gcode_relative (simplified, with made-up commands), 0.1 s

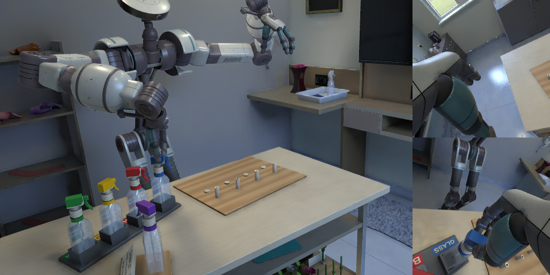R 603 -378 207, -1 -2 -100, -70 71 -1, 17, tips 22 38 153, 34 75 155, 9 76 154. L 544 365 468, 0 0 -100, -100 0 0, 119, tips 21 14 152, 30 -130 154, 6 -130 154. Base. Camera 1637 -1059 656, -72 63 -31, 68 73 -9

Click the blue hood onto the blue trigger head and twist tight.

T1 G91 G1 X-0.6 Y-0.2 Z-3.0 A0.0 B0.0 C0.0 S2.4
